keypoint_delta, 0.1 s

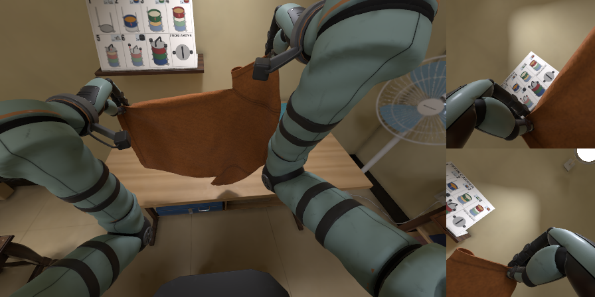R 94 107 357, -6 75 66, -7 -66 75, 0, tips 14 32 105, 18 41 105, 4 40 106. L -225 212 329, -5 77 63, 7 64 -77, 0, tips 12 -32 104, 19 -43 106, 2 -42 106. Base. Head -5 42. Camera 1415, 1 73 68, 100 -1 0

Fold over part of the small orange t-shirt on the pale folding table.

R500501496500500501500499501t500513496i499494498m500495497 L500502495501499503501499502t503479491i497516493m502508496 B500500500
